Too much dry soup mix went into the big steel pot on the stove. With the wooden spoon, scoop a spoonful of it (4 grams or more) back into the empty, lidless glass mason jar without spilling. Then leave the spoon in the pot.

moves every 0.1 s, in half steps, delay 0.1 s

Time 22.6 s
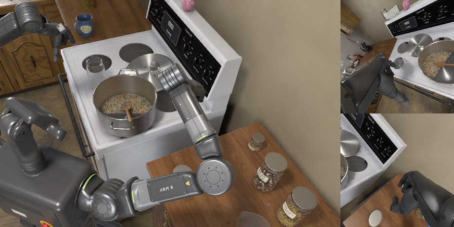C549 R526689428500600500570500571018t517524607i517570608m506544574r490540566l478539560e541667343 L406676479500600500467500406073t515512623i516395624m506454587r489456591l477452596e331666443

Lm500501495l500499486
Lt500499500i500502500r500499496l501500494
L505502496499502498500t500493501i500507501
L512506493498506497500t500488501i500512500
L528514487496512495500t500486500i500508499
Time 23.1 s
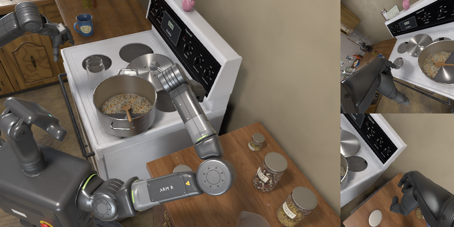C549 R526689428500600500570500571018t517524607i517570608m506544574r490540566l478539560e541667343 L407676479500600500467500406066t515510623i515401626m506456575r490460567l479461560e331666443

L541522482494520492500t500487495
L555528477493526488500t500488489i500506491
L566534474492528486500t500488484i500511484
L569536472491530484500t501490487i501511484e519524519
L569536472489530485500t501489492i501509490e519526519
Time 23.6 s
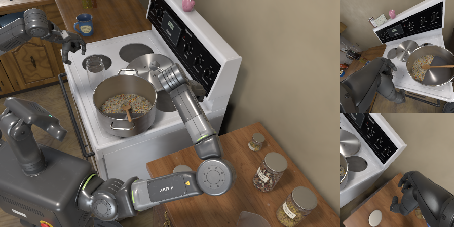C549 R526689428500600500570500571018t517524607i517570608m506544574r490540566l478539560e541667343 L419682474508599494450499414037t516489614i515417618m506456575r490460566l479461560e334671447

L567536473489530485500t501489497i501510497e523530521
L569536472491532484500t501494499i501509499e525532521
L567536473491532484500t500498500
L569536472491530484500t500501500
L567536473491530484500i500501500
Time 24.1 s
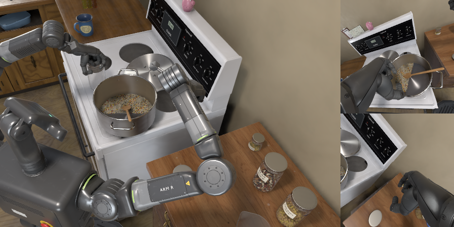C549 R526689428500600500570500571018t517524607i517570608m506544574r490540566l478539560e541667343 L439692466517597481427500432018t517476607i517431608m506456575r490460566l479461560e341679452

L569536472491530484500t500498500i500501500
L567534473491530484500t500498499i500504499m500500499r500500499
L567536473489530485500t500499500i500501500r500500499
L562542477489528485500t500497499i500503499e547546513
L554546483492524486500t501499500i500499500r500500501e539544509
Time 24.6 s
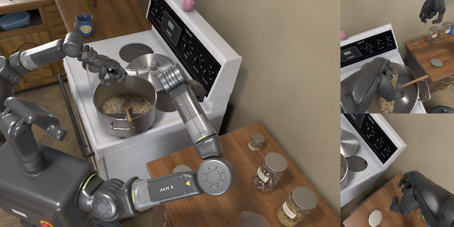C549 R526689428500600500570500571018t517524607i517570608m506544574r490540566l478539560e541667343 L458702459522592467411505455015t517475606i517434607m506457574r490460566l479461560e353690457

L536560491495518489500i500499500m500500501r500500501
L518572501497512492500
L501584512
L493592518
L489590518500500500500
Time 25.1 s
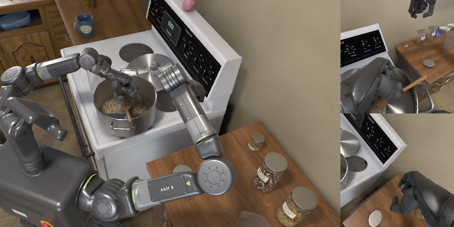C549 R526689428500600500570500571018t517524607i517570608m506544574r490540566l478539560e541667343 L467720458524588459406511469015t518474606i517433607m506457575r490460567l479461560e359704459

L487576517e488538497
L491556514
L493534508
L497516502
hold
